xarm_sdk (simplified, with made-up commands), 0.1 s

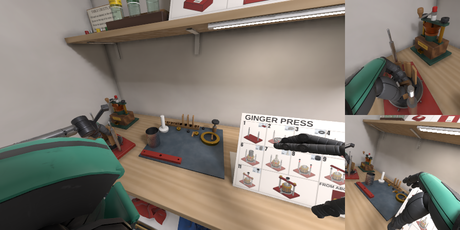R 374 1 272, -4 64 -77, 49 68 54, 96, tips 15 -12 123, 21 106 124, 4 106 125, -13 107 122, -28 104 102. L 185 688 129, 47 17 -87, 21 -97 -8, 3, tips 15 -38 124, 23 -56 125, 7 -56 125, -10 -43 56, -22 -41 51. Base. Head 46 26. Camera 106 66 505, 58 64 -49, 71 -70 -7
right.set_servo_cartesian([374.4, 0.6, 271.8, 144.7, -20.2, 157.8])
right.set_gripper_position(850)
right.move_thumb(14.9, -12.0, 123.1)
right.move_index(21.1, 105.7, 124.2)
right.move_middle(4.0, 106.3, 125.3)
right.move_ring(-12.5, 106.7, 121.6)
right.move_little(-28.1, 104.4, 102.2)
left.set_servo_cartesian([185.5, 687.6, 128.9, -174.7, -29.4, 9.6])
left.set_gripper_position(28)
left.move_thumb(14.9, -37.6, 124.4)
left.move_index(23.1, -56.1, 125.4)
left.move_middle(6.6, -55.5, 125.4)
left.move_ring(-10.2, -42.9, 56.1)
left.move_little(-21.8, -41.5, 51.2)
base.move(0.0, 0.0, 0.0)
head.move(45.8, 25.9)

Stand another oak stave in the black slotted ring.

right.set_servo_cartesian([374.6, 0.6, 271.7, 144.8, -20.2, 157.8])
left.set_servo_cartesian([185.8, 686.3, 123.7, -173.3, -29.2, 9.4])
left.set_gripper_position(0)
left.move_thumb(16.0, -51.6, 119.5)
left.move_index(21.7, -48.4, 122.5)
left.move_middle(5.5, -48.3, 122.3)
left.move_ring(-10.3, -43.2, 56.0)
left.move_little(-21.4, -41.4, 51.1)
head.move(45.6, 25.8)
